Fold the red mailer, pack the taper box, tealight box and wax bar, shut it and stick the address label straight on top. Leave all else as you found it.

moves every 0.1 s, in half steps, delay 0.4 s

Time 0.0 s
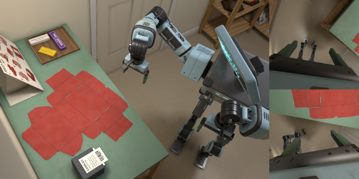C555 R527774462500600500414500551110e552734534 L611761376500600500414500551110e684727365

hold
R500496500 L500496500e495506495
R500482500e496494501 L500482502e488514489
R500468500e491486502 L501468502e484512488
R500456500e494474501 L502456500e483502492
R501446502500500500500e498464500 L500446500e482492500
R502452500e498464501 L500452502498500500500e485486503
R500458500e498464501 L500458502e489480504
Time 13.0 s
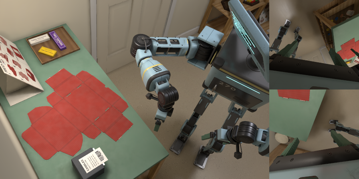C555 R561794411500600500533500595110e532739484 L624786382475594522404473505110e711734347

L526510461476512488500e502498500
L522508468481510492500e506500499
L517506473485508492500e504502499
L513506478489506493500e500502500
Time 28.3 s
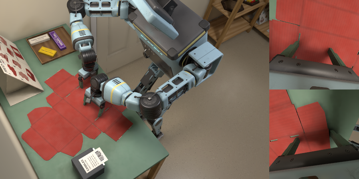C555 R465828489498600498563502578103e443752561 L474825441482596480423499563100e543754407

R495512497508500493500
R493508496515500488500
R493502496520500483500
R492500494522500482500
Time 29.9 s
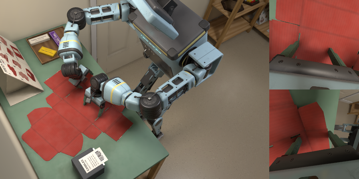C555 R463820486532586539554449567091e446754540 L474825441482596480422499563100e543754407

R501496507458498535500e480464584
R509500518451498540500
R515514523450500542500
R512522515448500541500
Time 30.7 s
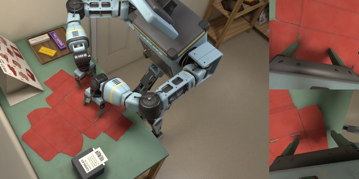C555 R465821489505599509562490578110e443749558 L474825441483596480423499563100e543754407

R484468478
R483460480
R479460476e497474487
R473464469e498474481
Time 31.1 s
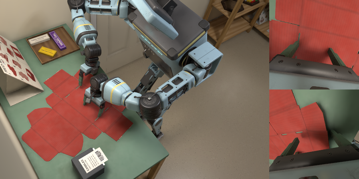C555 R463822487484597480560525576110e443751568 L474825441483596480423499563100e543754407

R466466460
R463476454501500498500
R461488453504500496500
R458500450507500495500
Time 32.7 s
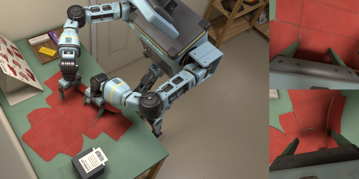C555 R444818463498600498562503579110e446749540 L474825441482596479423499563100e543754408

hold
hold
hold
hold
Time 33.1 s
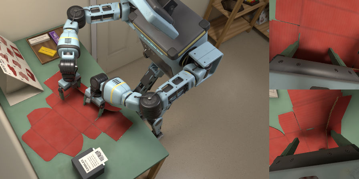C555 R444819462499600498562502579110e446749539 L474825441482596480423499563100e543754408

hold
hold
hold
hold
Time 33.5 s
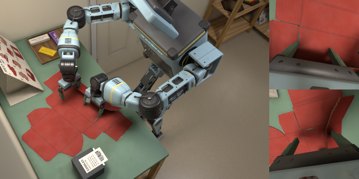C555 R444819462499600498562503579110e446750540 L474825441482596480423499563100e543754408

hold
hold
R514478521
R532448543496498503470e486462558
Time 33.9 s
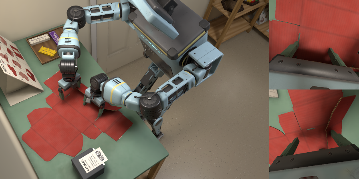C555 R444819462498600498562503579110e446750540 L474825441482596480423499563100e543754408

R543436560
R549438567497500501500
R546460577493500496500
R543484587487498491500
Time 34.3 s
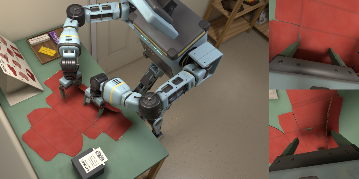C555 R446815465498600497562504579109e445748542 L474825441483596480423499563100e543754408

R540498594481498488500
R541504597480498487500
R540510594480498487500e532512635
R536516588482498486500
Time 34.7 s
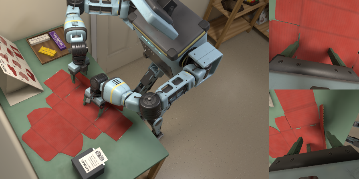C555 R456805480499600492561507579080e443742558 L474825441483596480423499563100e543754407

R527540565488498489500
R514564539494498495500
R493562514
R474546498
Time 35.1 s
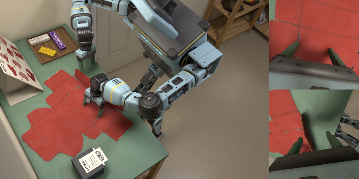C555 R464805501507597477561514578080e447745587 L474825441482596480423499563100e543754407

R459524493
R450508488
R452500471498500499500
R456500455e481496459
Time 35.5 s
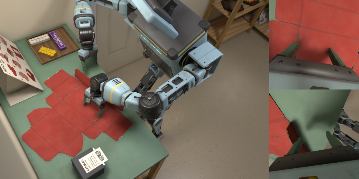C555 R465817508511596472560516578080e452749599 L474825441482596480423499563100e543754407

R469500446
R485502441
R507500438
R522500439500500500484
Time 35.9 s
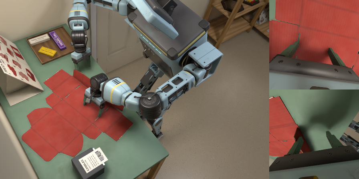C555 R456819503512595472560516578080e451750596 L474825441482596480423499563100e543754407

R530498446
R535498453499500502468
R536498464
R533498474500500500473e495496470
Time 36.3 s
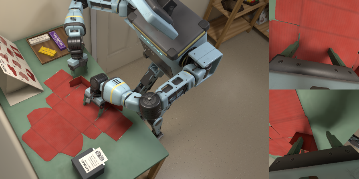C555 R454819491512595472561515578080e446751584 L474825441483596480423499563100e543754407

R532496485e497494480
R529494492e498494486
R517496497e499500497
R504500500501500498497
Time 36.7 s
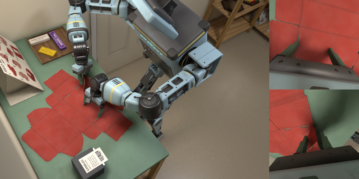C555 R462818482511595472561516578035e444752573 L474825441483596480423499563100e543754407

hold
R498500499500500500490
R498500499500500500490
R501502503500498500494
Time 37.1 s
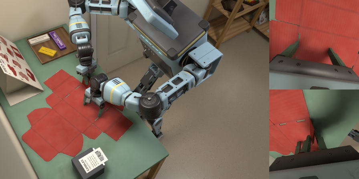C555 R467817480511595472561516578020e443751570 L474825441483596480423499563100e543754407

R501502503501498498494
R503502504501498498495
R503502504501498498495
R503502504504498497495
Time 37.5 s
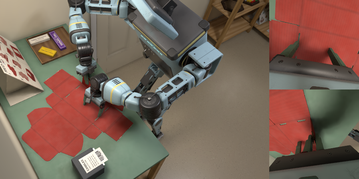C555 R466817480510595472561517577010e443751570 L474825441483596480423499564100e543754407

hold
hold
L501506498492496489500
R504502504 L498500499488494485500
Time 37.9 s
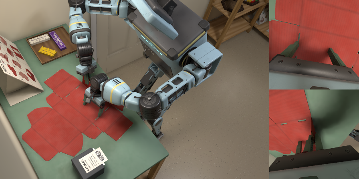C555 R466817480510595471561517577010e444751570 L474825441483596480423499564100e543754408

R510502503501504498500 L496500496490502488500
R517502502501510498500 L495504493495510493500
R521502499504514497500 L495506493497514496500
R521502499504514497500 L493508492498514499500
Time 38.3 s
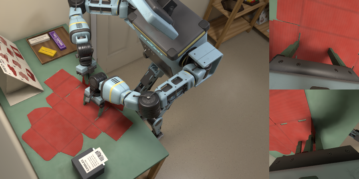C555 R466817480510595471561517577010e444751570 L474825441487597478422504562099e542753409

R519502498503514499500 L493508492498514499500
R519502498501514498500 L495508493496514498500
R518502496501514498500 L495508493496514498500
R518502496501514498500 L495508493496512498500
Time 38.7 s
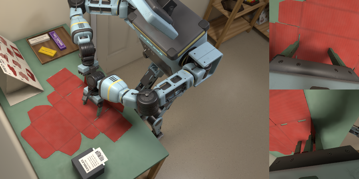C555 R469817480508595471568516571010e444751570 L473824441488596476428508569100e540752411

L496508496498508499500
R505502498501502498527
R500498496 L499516497504500502500
R496494496503500499500 L499522497508498506500
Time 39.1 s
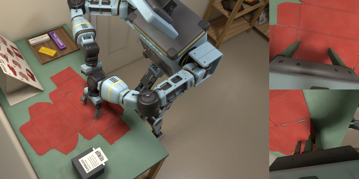C555 R473817479504595469576517563010e443752568 L472824440485596478436507576100e541752410

R494492495 L500522496506498505500
R491486495e499486497
R490454497500500500497e498470504
R489424499500496500533e499458506
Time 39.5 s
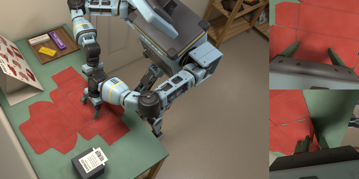C555 R473816479504595470577517561037e443752567 L471825439482596481438503578100e542752409

R472436502507480504500
R451468504514462507500
R436490506518452509500
R428500506520446510500
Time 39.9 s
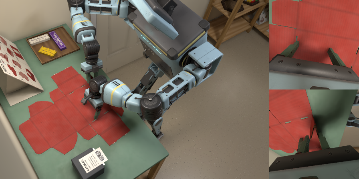C555 R472809478504595470577516562034e443748566 L471825439479596484438499578100e544753406

R426504505520446510500
R427506503519444512500
R428512500516444513500
R429520493513444509500e501496467
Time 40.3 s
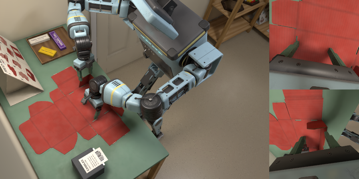C555 R459802479505599484550511586070e443742564 L471825439479596484438499578100e544754406

R434528484506444505500
R437534475498442504500
R441542470495440502500
R441546466494440499500
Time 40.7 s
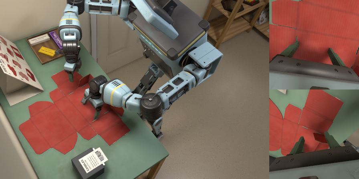C555 R444805479502600498509502600070e443742557 L471825439479596484438499578100e544754406

R443548467494442499500
R447548468494444499500
R463548472496460500500
R481550479497478501500
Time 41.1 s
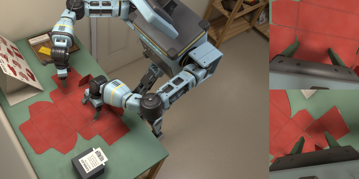C555 R432812474502600497470503595070e443745553 L471825439479596484438499578100e544753406

R495542488
R497530496499498502500
hold
R498506499
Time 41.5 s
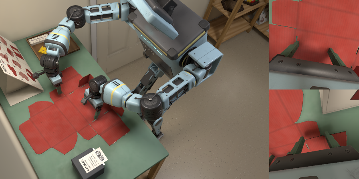C555 R423822468505600495439507579070e445752543 L471825439479596484438499578100e544753406

hold
hold
hold
hold
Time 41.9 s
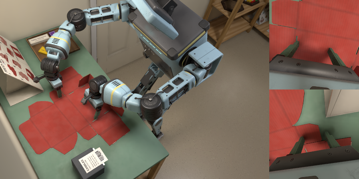C555 R423828467504600495438507578070e446755541 L471825439479596484438499578100e544753406

hold
R496504498
hold
hold
R496506498
R496508498
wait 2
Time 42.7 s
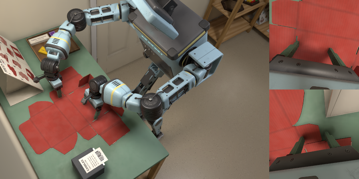C555 R423828467504600495438507578070e446755541 L471825439479596484438499578100e544754406

R499508493498496499500
R505506487498494499500
R506506479498492499500
R507506477498492499500
R506506483
hold
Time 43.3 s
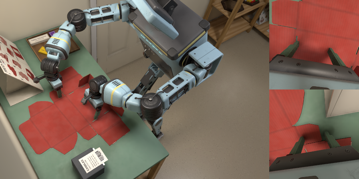C555 R423828467504600496437506577070e446756540 L471825439479596484438499578100e544754406

R501500494
R501496494
R502488492
R505482491
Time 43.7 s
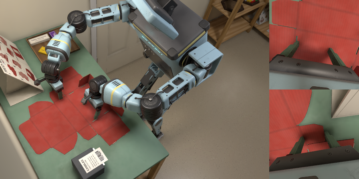C555 R424828464504600496434505575070e447756538 L471825439479596484438499578100e544754406

R505480489
R508478488
R512476486
R513476484
R517474480
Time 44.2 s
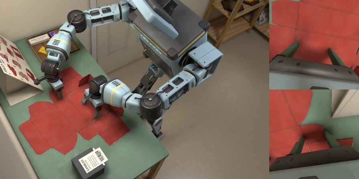C555 R424826464504600496434506575071e447755538 L471825439479596484438499578100e544753406

R522472475
R527476469e504482484
R533482461
R543492450
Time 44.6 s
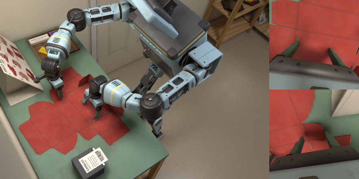C555 R425820463503600496434505575071e446752538 L471825439479596484438499578100e544753406

R549506444494500495500
R550522442485498486500
R544536448476498477500
R532552460474500476500
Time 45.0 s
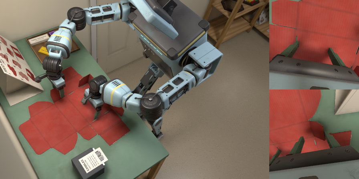C555 R430812457503600497434504575071e448747532 L471825439479596484438499578100e544754406

R521562472479500480500
R517542475482500486500
R514532480488500492500
R508530488
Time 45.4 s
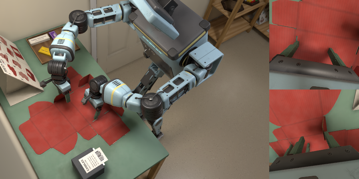C555 R440810446510599488434515574068e449748528 L471825439478596484438499578100e544754407

R503524495
R499514497
hold
hold
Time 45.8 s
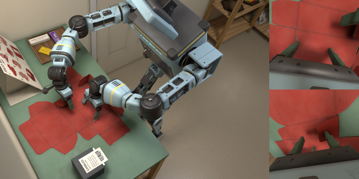C555 R444821442520595477437530572070e450758529 L471825439479596484438499578100e544754406

R497466501500498500500
R501428507500498500517 L501508498
R510438521501500512500 L502470501496496496500
R522480536506502523500 L503426504497494496500
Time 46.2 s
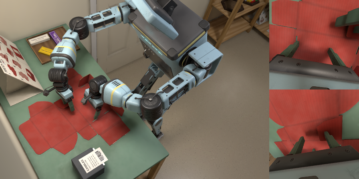C555 R444823441520595477437531572070e450758528 L471825439479596484438499578100e544754406

R532506548507502530500 L505400507498492499500
R537518550505502534500e488472537 L512404508500490500480
R536522552507504535500 L523432512506478501500
R534526548508504533500 L537460515513462502500e517476484
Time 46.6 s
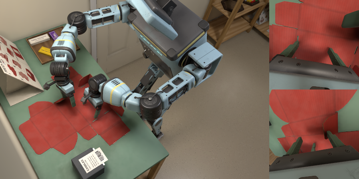C555 R446812446511597479435523572087e447751534 L471817440481597483436501577100e544749406

R533560541508498524500 L543470508519448507500
R527584531505494521500 L546472503524436510500
R511576514 L557488511532436507500
R498540499 L567508523529440504500
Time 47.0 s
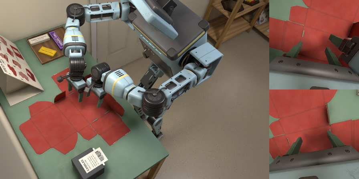C555 R452812454490598482435508575087e446746540 L477805444483597483429500570080e545743405

R496530498 L567508523525442504500
R498522499498498504500 L564506524524444506500
R497524501 L563508521524444506500
L562508520522444505500
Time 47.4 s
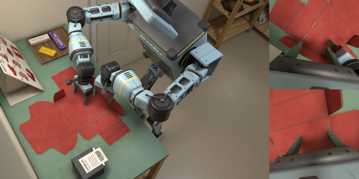C555 R456827459481597485434499575087e446751539 L491802447483598492405486528080e554743397

L562508520522446505500
L562506520522446505500
L560506519521446506500e544518480
L556512517520448505500
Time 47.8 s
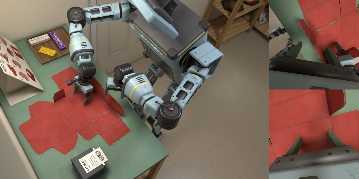C555 R456827459480596483433499575086e446751540 L504803452480598501403480489080e561746392

L543534513514460503500
L526558506511476501500
L509562491504488500500
L500552473
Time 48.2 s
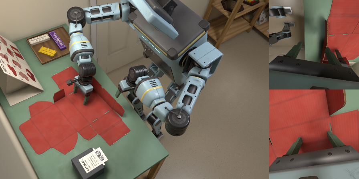C555 R456827459480596483433500575086e446751540 L519804457473596508419482444080e573753386

L495530457
L488510449
L473502448e526482489
L457500451e507482495
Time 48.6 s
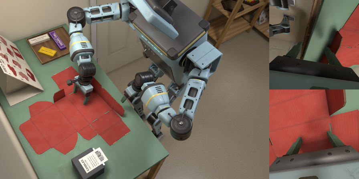C555 R456827459480596483433500575086e446751540 L523815456471595509427484434080e577760385

L447504464501500498500e488492501
L439506478e469498509
L435502501
L436500517500500500484
